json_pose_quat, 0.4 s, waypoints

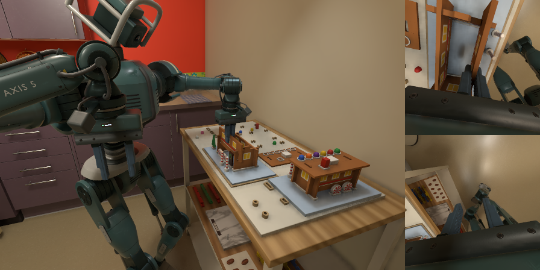R 310 -300 223, 0 0 -100, -76 -65 0, 40. L 385 172 120, 0 0 -100, -70 -71 0, 7. Base. Camera 620 -542 446, -41 83 -38, 90 44 0
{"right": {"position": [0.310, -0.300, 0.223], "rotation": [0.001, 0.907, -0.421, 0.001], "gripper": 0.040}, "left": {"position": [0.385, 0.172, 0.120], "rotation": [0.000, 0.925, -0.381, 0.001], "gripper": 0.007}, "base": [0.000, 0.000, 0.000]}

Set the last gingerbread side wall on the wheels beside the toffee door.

{"left": {"position": [0.385, 0.173, 0.109], "rotation": [0.000, 0.925, -0.381, 0.002], "gripper": 0.004}}
